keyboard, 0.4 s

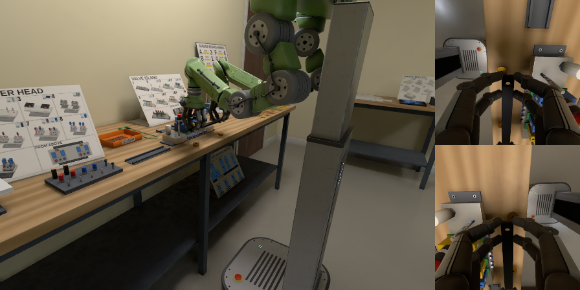R 21 313 1261, 0 100 0, 84 0 -54, 17, tips 18 -17 146, 18 16 145, -18 16 145, -18 -17 146. L -94 312 1083, -1 100 1, -84 -1 54, 16, tips 19 17 146, 18 -15 145, -18 -16 145, -18 17 145. Base. Camera 397, 1 34 94, 100 -4 0

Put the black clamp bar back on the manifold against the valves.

R> a37 r32 w21 x15 thumb 0 -2 1 index 0 2 1 middle 0 2 1 ring 0 -2 1 L> a37 r32 w22 e1 x15
